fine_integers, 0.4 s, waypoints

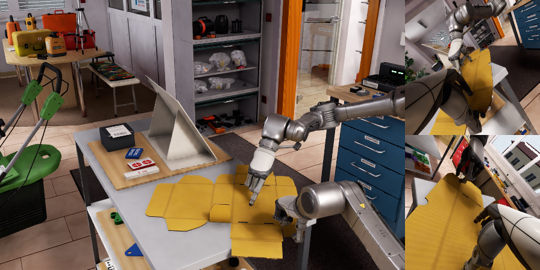R 641 -62 13, 19 -3 -98, 30 95 3, 76, tips 8 -14 131, 16 110 135, 7 47 80, -11 43 72. L 551 134 19, 7 -14 -99, -44 89 -16, 22, tips 15 -22 123, 17 -75 123, 7 -47 80, -11 -43 71. Base. Camera 664 1046 692, 13 -91 -39, -99 -13 -2
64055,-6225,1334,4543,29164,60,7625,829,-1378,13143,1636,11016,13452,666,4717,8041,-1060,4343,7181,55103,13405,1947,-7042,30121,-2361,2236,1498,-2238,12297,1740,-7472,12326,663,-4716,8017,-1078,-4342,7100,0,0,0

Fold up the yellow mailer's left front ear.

64044,-6450,-146,4609,29308,92,6165,923,-456,13358,1942,9787,13767,628,4752,8038,-1060,4276,7148,55619,9439,5947,-7148,30106,-2421,1387,1683,-3135,12083,1731,-7525,12376,661,-4714,7952,-1079,-4342,7091,-3,10,-1
